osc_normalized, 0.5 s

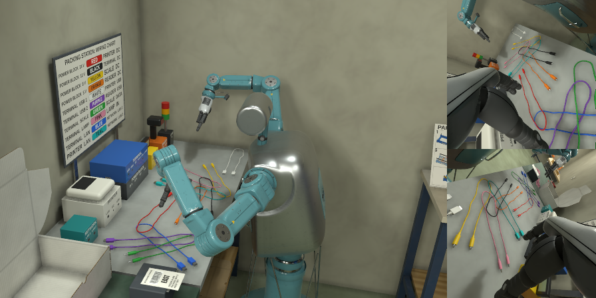R 489 -381 200, 26 0 -97, 0 100 0, 72, tips 15 -12 123, 16 105 124, 6 44 75. L 425 332 200, 26 0 -97, -1 100 0, 96, tips 15 12 123, 21 -106 124, 4 -106 125. Base. Camera -17 1645 974, 17 -90 -40, -98 -21 4

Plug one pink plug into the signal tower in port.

[0.000, 0.000, 0.000, 0.000, 0.000, 0.000, -0.49, 0.000, 0.000, 0.000, 0.000, 0.000, 0.000, 0.000, 0.000, 0.000, 0.000, 0.000, 0.000, 0.000, 0.000, 0.000, -1.00, 0.000, 0.000, 0.000, 0.000, 0.000, 0.000, 0.000, 0.000, 0.000, 0.010, -0.218, 0.015]
